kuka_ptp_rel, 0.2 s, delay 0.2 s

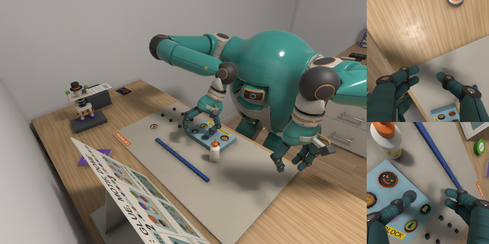R joints 126 37 -81 114 81 -99 141, 454 -7 60, 38 -19 -90, 70 -57 42, 64, tips 0 -41 141, 12 40 142, -12 40 142. L joints 108 97 -64 118 -72 96 22, 428 319 117, 0 0 -100, 89 -45 0, 34, tips 0 26 146, 12 -25 147, -12 -25 147. Torso joints 382. Base. Camera 880 442 557, -51 -63 -59, -75 66 -5

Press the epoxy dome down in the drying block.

R: PTP_REL {A1 -2.54, A2 2.42, A3 2.19, A4 -1.50, A5 2.93, A6 2.69, A7 -3.01}
R: GRIP(64.2)
L: GRIP(34.5)
